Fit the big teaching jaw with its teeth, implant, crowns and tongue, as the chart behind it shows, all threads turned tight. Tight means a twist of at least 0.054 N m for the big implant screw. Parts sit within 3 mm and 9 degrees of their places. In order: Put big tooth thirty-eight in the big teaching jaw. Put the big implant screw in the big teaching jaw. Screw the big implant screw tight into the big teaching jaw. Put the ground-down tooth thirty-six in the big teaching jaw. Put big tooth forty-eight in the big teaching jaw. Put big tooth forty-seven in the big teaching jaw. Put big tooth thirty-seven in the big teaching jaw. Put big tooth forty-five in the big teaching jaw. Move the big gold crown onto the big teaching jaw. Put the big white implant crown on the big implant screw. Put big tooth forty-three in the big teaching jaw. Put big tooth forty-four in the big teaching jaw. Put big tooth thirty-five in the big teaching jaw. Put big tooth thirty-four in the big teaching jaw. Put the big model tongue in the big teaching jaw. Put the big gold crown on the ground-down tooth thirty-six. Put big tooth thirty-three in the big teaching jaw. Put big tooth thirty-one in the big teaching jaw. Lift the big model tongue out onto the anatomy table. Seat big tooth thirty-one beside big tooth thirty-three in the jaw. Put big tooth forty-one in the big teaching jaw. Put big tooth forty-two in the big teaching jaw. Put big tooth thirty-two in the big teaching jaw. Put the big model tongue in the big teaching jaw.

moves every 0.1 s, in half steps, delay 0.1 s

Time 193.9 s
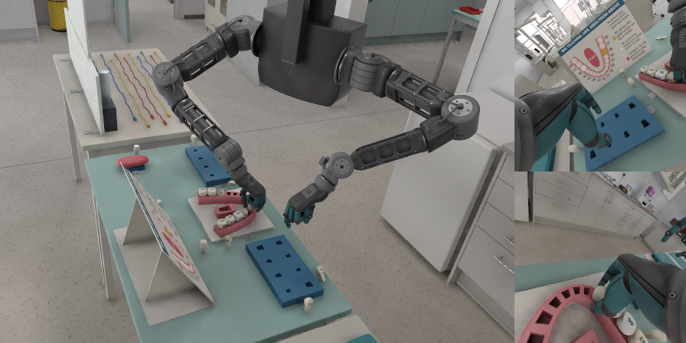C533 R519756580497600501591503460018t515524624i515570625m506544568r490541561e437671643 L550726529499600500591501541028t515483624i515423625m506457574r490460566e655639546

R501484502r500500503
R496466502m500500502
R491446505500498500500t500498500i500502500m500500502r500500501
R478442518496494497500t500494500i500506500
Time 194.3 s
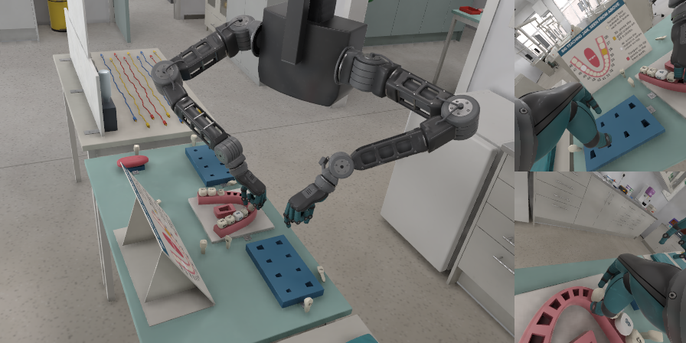C533 R519752580497600501591503460019t515523624i515571625m506543573r490540565e436669644 L550726529499600500591501541028t515483624i515423625m506457574r490460566e655639546

R462450535494488496500
R440466555492482493500e456466576
R422484571488476490500t500498500e455468601
R406498585487474488500e463480626
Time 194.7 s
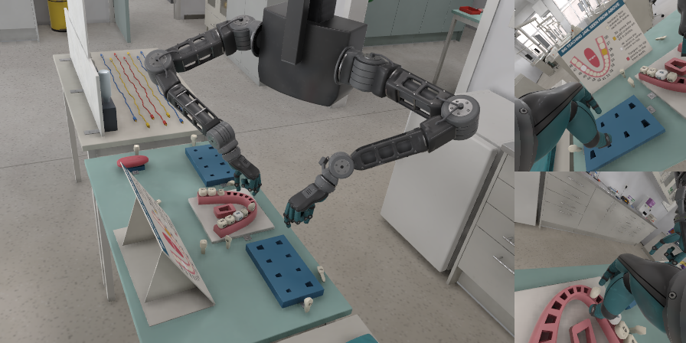C533 R511742587500600497595499467027t515518624i515576625m506543574r490540566e428663654 L550726529499600500591501541028t515483624i515423625m506457574r490460566e654639546

R399504593487470487500e475488638
R399504593487470484500e488486632
R401504588487470484500e499482613
R402506585488470486500
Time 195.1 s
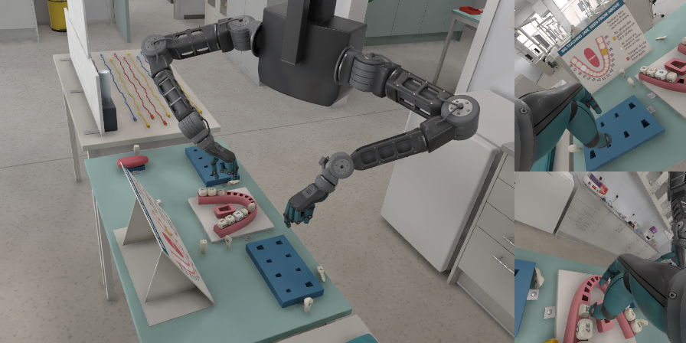C533 R491741605512599487598487488028t515517624i515576625m506543574r490540566e422659682 L550726529499600500591501541028t515483624i515423625m506457574r490460566e655639546

R402506585490470485500
R402506585492470484500
R402506585492470484500
R400506586494470483500
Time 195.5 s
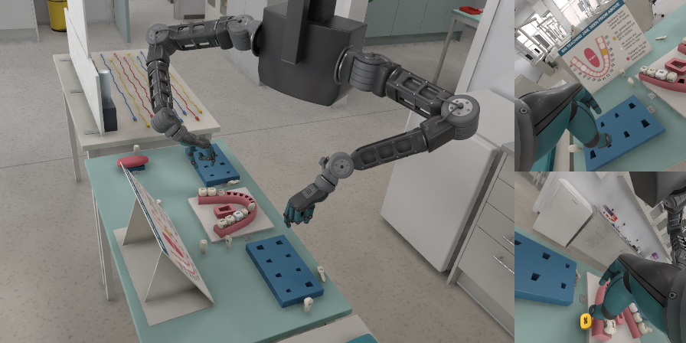C533 R471742623526595483596475510028t515517624i515576625m506543574r490540566e424654699 L550726529499600500591501541028t515483624i515423625m506457574r490460566e654639546

R395506589495468480500
R395506589495468480500
R398506587495470482500
R401506584498470483500
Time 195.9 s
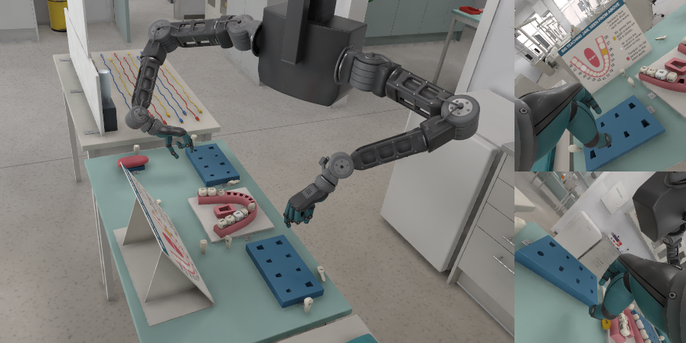C533 R449742641543589485587464532028t515517624i515576625m506543574r490540566e425653704 L550726529499600500591501541028t515483624i515423625m506457574r490460566e654639546

R403506583498470483500e495512471
R407506578501470484500
R414504570502472486500
R434506556501478488500
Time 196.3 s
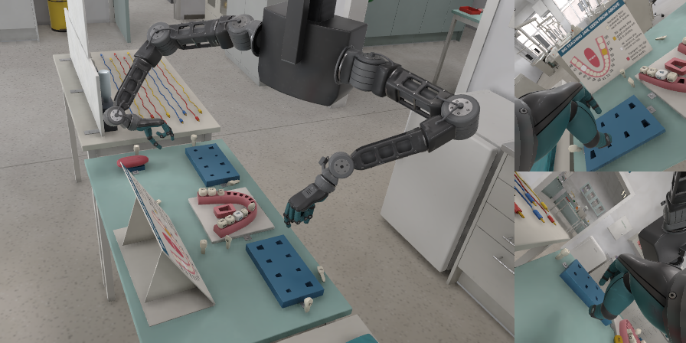C533 R427743661558581493572453552028t515517624i515576625m506543574r490540566e424657698 L550726529499600500591501541028t515483624i515423625m506457574r490460566e654639546

R457504535501486493500
R478504518504492498500
hold
R498502501
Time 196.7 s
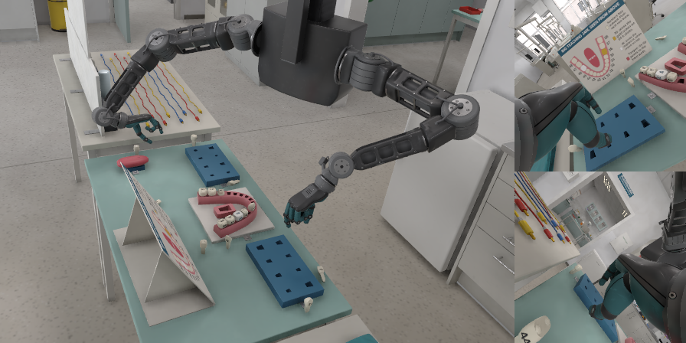C533 R419743668562578498565450557028t515517624i515576625m506543574r490540566e424659695 L550726529499600500591501541028t515483624i515423625m506457574r490460566e654639546

R500500500500498500500
hold
Rt500501500
R497502499504502507500t500504500i500497500
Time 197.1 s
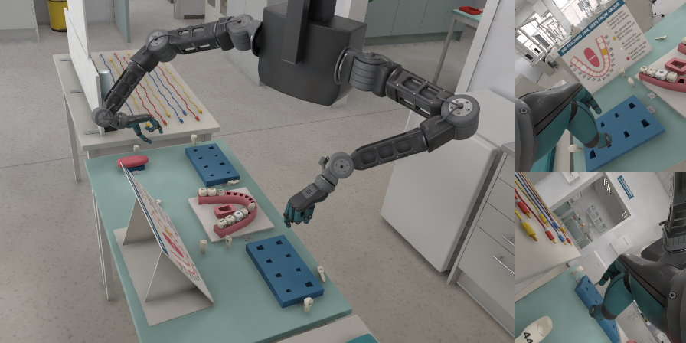C533 R419743668562578499564450558028t515517624i515576625m506543574r490540566e424659695 L550726529499600500591501541028t515483624i515423625m506457574r490460566e654639546

R490502498510506515500t501508499i501493499m500500497r500500498
R479500495520510530500t500503500i500498500m500501500r500501500
R470502490530516550500t500497500i500502500m500500501r500500501
R464504487538520562500i499504501
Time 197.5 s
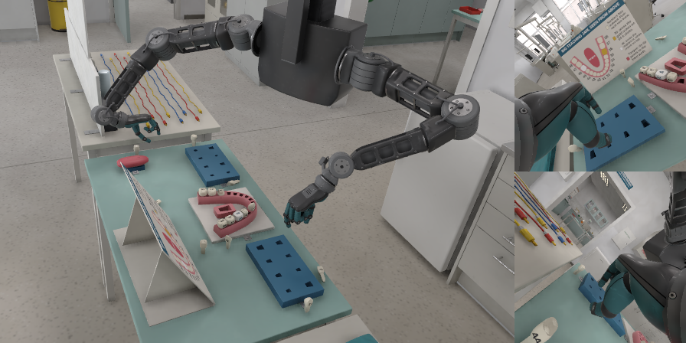C533 R416744667548587505575456549021t515522624i516573625m506544573r490540565e423655697 L550726529499600500591501541028t515483624i515423625m506457574r490460566e654639546

R462506488543522563500
R461510486547522562500
R461516486548522559500
R470526488537516546500
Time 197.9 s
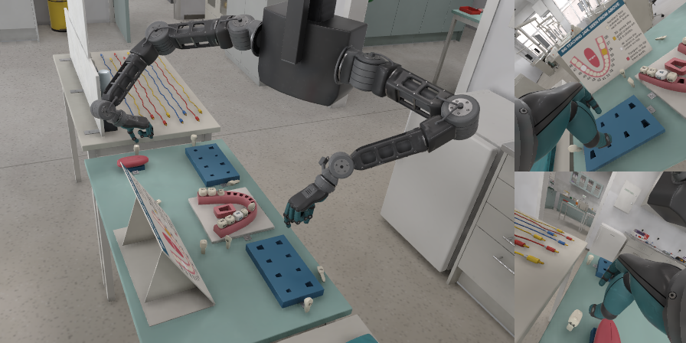C533 R407746666513596527594480528027t515518624i515576626m506543575r490540566e423653697 L550726529499600500591501541028t515483624i515423625m506457574r490460566e654639546

R479538495524510530500t500501500i500498500
R489548505514506515500t500504500i500496499m500500499r500500499e501520466
R495550512t500508499i501492499m500500497r500500497e502520472
R497540513t500502500i500497500m500501500r500500499
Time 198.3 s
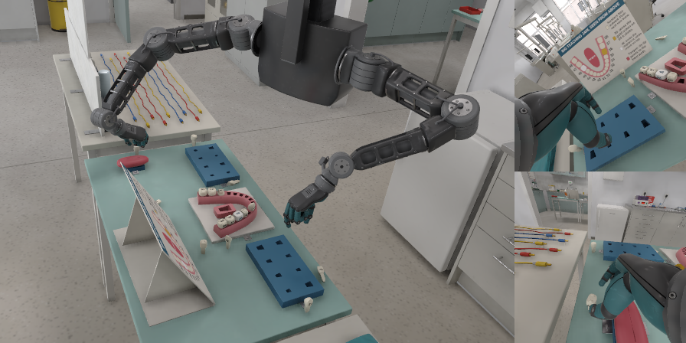C533 R402755666493588546599499517023t515520624i515573625m506543574r490540566e423658688 L550726529499600500591501541028t515483624i515423625m506457574r490460566e654639546

R499526512i500501501m500500501r500500501
R499514507t500502501i500497501
Ri500495500
Rt500504500i500494499
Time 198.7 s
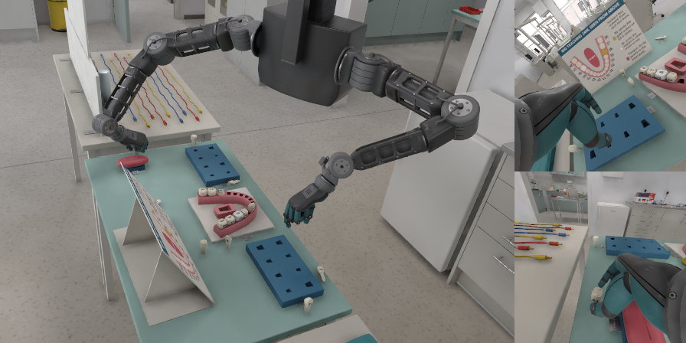C533 R401760667493589546599499517018t515523624i515570626m506543574r490540566e423660687 L550726529499600500591501541028t515483624i515423625m506457574r490460566e654639546

Rt500505500i500494500
Rt500505500
Ri500496500
Rt500504500i501494500
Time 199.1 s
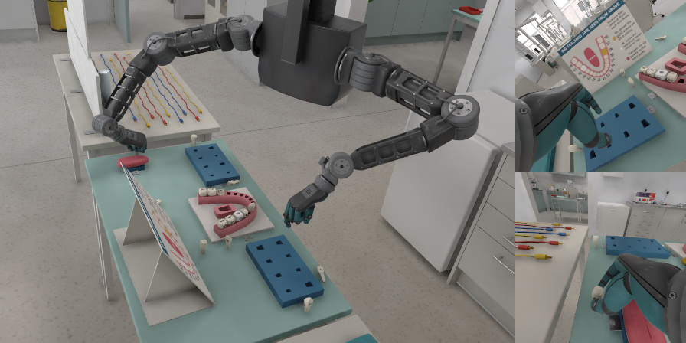C533 R401760667493589546599499517011t515528624i515564626m506543574r490540566e423660687 L550726529499600500591501541028t515483624i515423625m506457574r490460566e654639546

Rt500503499i501495499
Rt500507498i501491497m500500498r500500498
Rt501512496i502488495m500500497r500500497
Ri501489496m500500497r500500497
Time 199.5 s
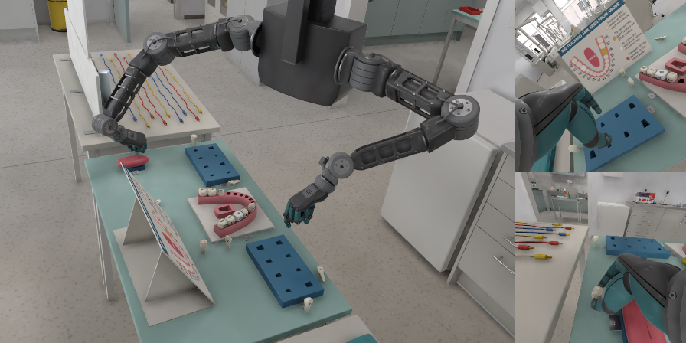C533 R401759667493589546599499517009t515528625i516561626m506543574r490540566e423660687 L550726529499600500591501541028t515483624i515423625m506457574r490460566e654639546

Rt501513497m500500497r500500497
Rm500500497r500500497
Rt501512497m500500497r500500497
hold
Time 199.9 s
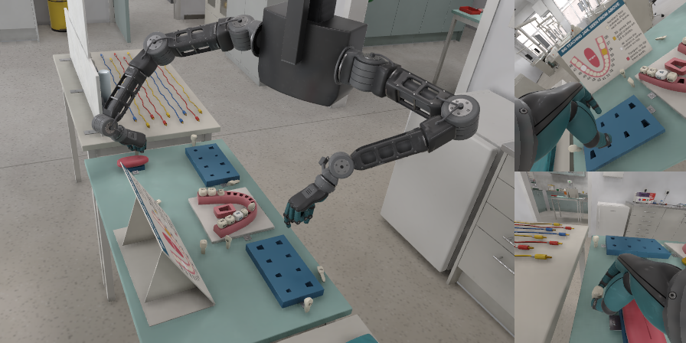C533 R401759667493589546599499517008t515529624i515561625m507543569r490540561e423660687 L550726529499600500591501541028t515483624i515423625m506457574r490460566e654639546

R500492500m500500497r500501497
R500480500
R502458499500498500500
R504438496m500500497r500501498
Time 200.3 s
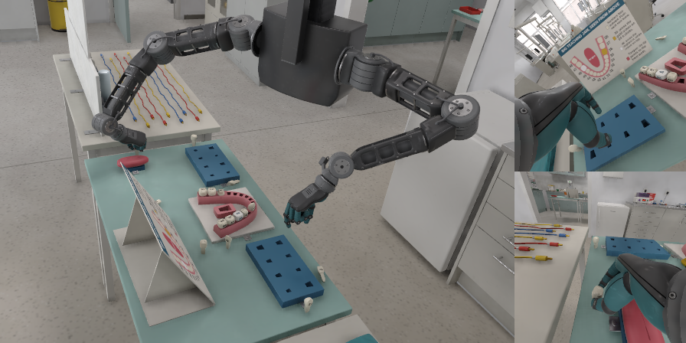C533 R401757667493589546599499517008t515529624i515561625m507544566r490541558e422657690 L550726529499600500591501541028t515483624i515423625m506457574r490460566e654639546

R518428487500490500500
R537434470500480500500
R564452450500464500500m500501499r500501499
R587474434500452500500
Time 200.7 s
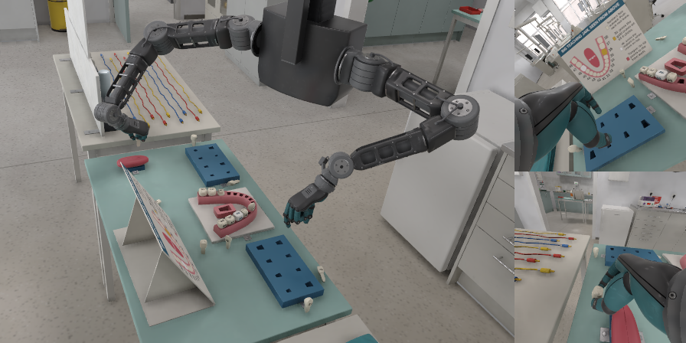C533 R405744664489589545597500525008t515529624i515561625m507544564r490542556e422651695 L550726529499600500591501541028t515483624i515423625m506457574r490460566e654639546

R603488421500442500500
R610496416500438500500e493514429
R613498414500438500500
R612496415500438500500
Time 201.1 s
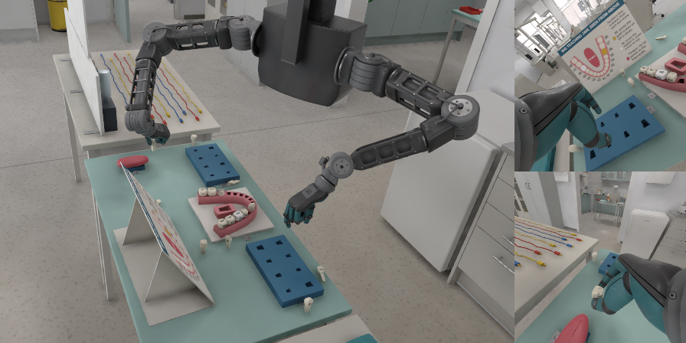C533 R428740646469589534575501566009t515529624i515561625m507545563r490543556e421653683 L550726529499600500591501541028t515483624i515423625m506457574r490460566e654639546

R612496416500436500500
R612498416500436500500e520514371
R612498416500438500500e532492350
R607496415498438501500e546484347
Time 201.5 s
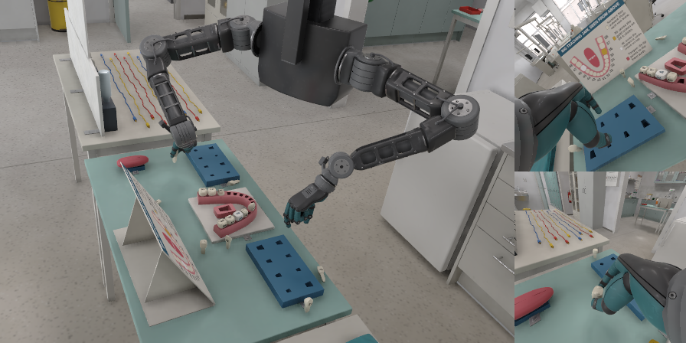C533 R449739631457588519543501591009t515529624i515561625m507545563r490543556e423657664 L550726529499600500591501541028t515483624i515423625m506457574r490460566e654639546

R608496416499438498500e564484351
R609496418499436498500e576492367
R608496416499436498500e592490375
R608496416500436500500
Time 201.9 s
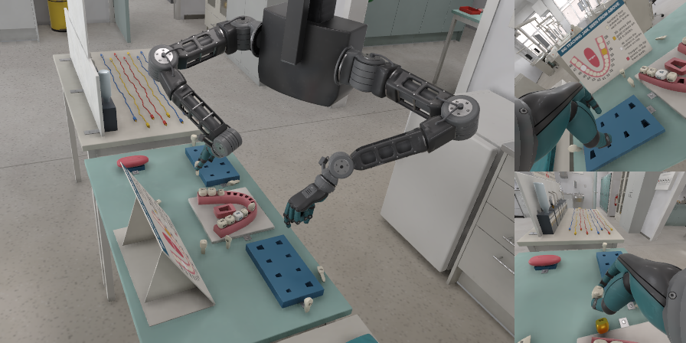C533 R475738610454588494491502600009t515529624i515561625m507545563r490543556e441653627 L550726529499600500591501541028t515483624i515423625m506457574r490460566e654639546

R606496417500436500500
R607496419499436498500
R604498418499438498500e588532453
R601500420497440499500e574560478
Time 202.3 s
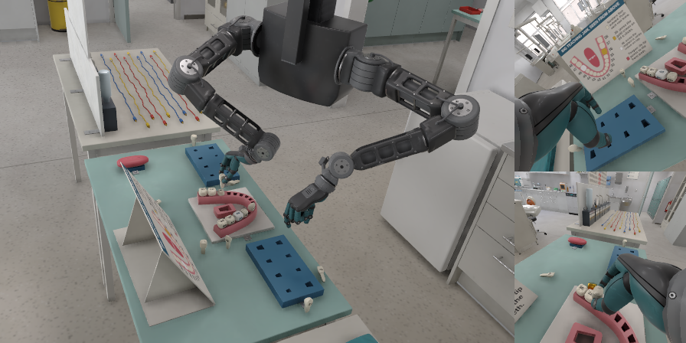C533 R495738594460589477452501588009t515529624i515561625m507545563r490543556e458654613 L550726529499600500591501541028t515483624i515423625m506457574r490460566e654639546

R586508434497448499500e561564492
R566518449497460499500e549556500
R539530467499474498500e533550508
R519538484499486498500e519548515
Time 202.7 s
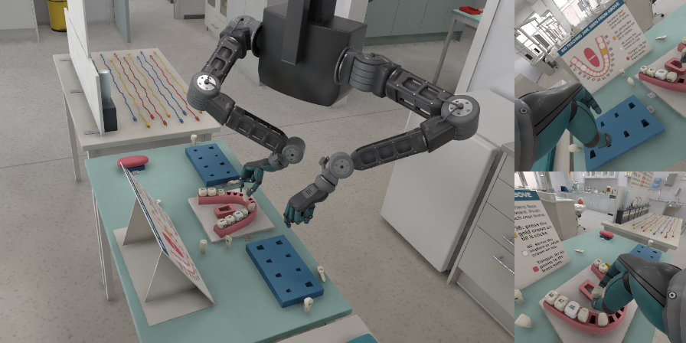C533 R515740578473589462422502562009t515529624i515561625m507545563r490543556e474668610 L550726529499600500591501541028t515483624i515423625m506457574r490460566e654639546

R504536496e509542518
R498526501e505532515
R498516501e502516508
Re502508504
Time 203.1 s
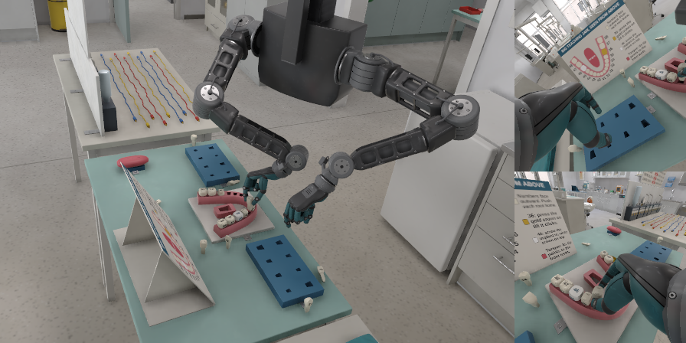C533 R517747577475589461419503559009t515529624i515561625m507545563r490543556e475674613 L550726529499600500591501541028t515483624i515423625m506457574r490460566e654639546

hold
hold
hold
R497502499499500503500
R497504499
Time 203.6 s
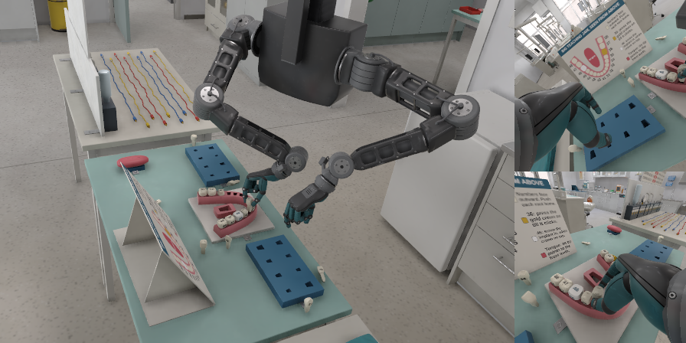C533 R517747577475589461419503559009t515529624i515561625m507545563r490543556e475675614 L550726529499600500591501541028t515483624i515423625m506457574r490460566e654639546

R499508498e503510505
R500510500e502514508
R498510501e502514508
R500510500e503512505
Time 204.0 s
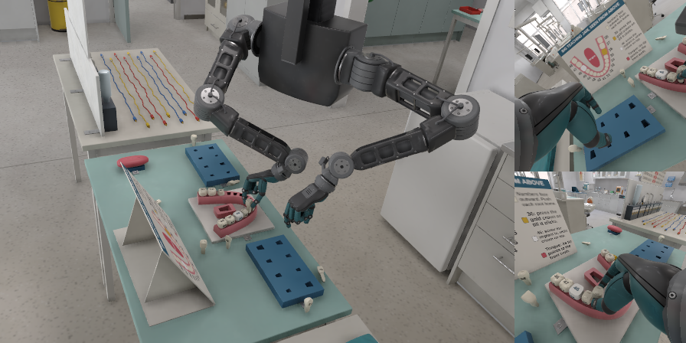C533 R516749577474588461419502559009t515529624i515561625m507545563r490543556e475677615 L550726529499600500591501541028t515483624i515423625m506457574r490460566e654639546

R500512500e503512505
R501512502e504512507
R501510502e504512507
R500510500e503510505
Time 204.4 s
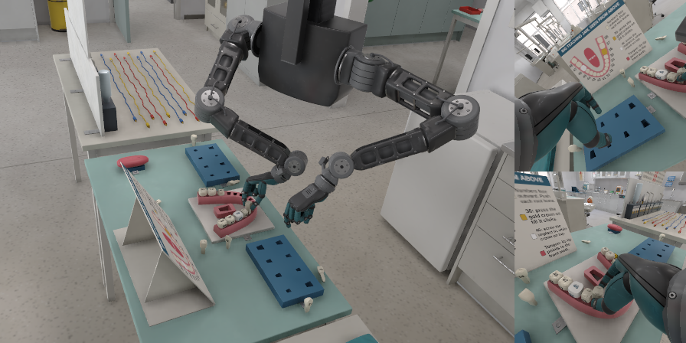C533 R516751577474588461419502559009t515529624i515561625m507545563r490543556e476679616 L550726529499600500591501541028t515483624i515423625m506457574r490460566e654639546

R500510500e503512505
R500510500e504512507
R500510500e504512507
R500510500e504512507
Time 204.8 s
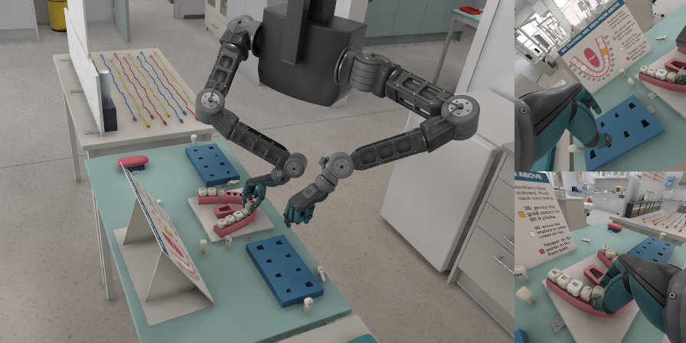C533 R516753577474588461420502559009t515529624i515561625m507545563r490543556e476682618 L550726529499600500591501541028t515483624i515423625m506457574r490460566e655639546

R500512500e505514509
R502510499e506512508
R502510499e505510506
R500510500e504512507
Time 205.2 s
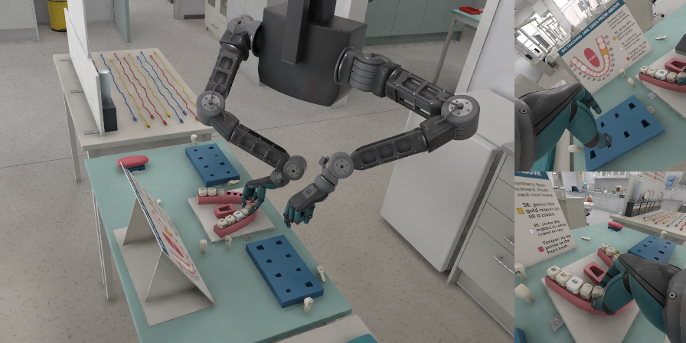C533 R516755577474588461420502559009t515529624i515561625m507545563r490543556e477684619 L550726529499600500591501541028t515483624i515423625m506457574r490460566e654639546

R500500500e499498498
hold
hold
hold
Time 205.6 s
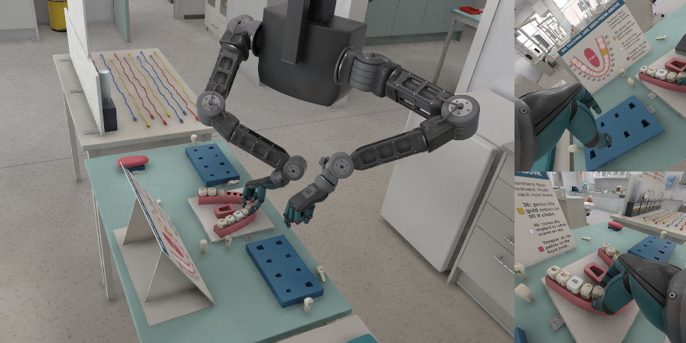C533 R516756577473588461419502559009t515529624i515561625m507545563r490543556e477684619 L550726529499600500591501541028t515483624i515423625m506457574r490460566e654639546

hold
hold
Rt501510497i501492498
Rt500503499i500497499
Rt500499500i500501500
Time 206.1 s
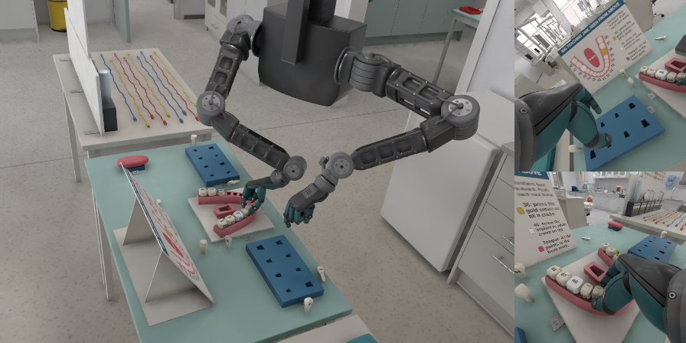C533 R516755577474588461419502559009t515529624i515562625m507545563r490543556e477684619 L550726529499600500591501541028t515483624i515423625m506457574r490460566e654639546

Rt500497500i500503500
Rt500495500i500505500
Rt500495500i499507500m500500502r500498504
Rt500498500i499507500m500499507r500497506
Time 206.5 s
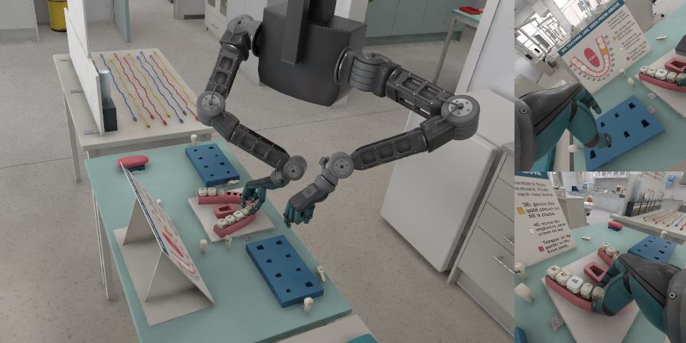C533 R516756577474588461419502559015t515525624i515565625m507545563r490543556e477684619 L550726529499600500591501541028t515483624i515423625m506457574r490460566e654639546

Ri500503500m499499509r500498508
R501498502
R502492504m500500504r500500504e499492494
R505484506e497480486
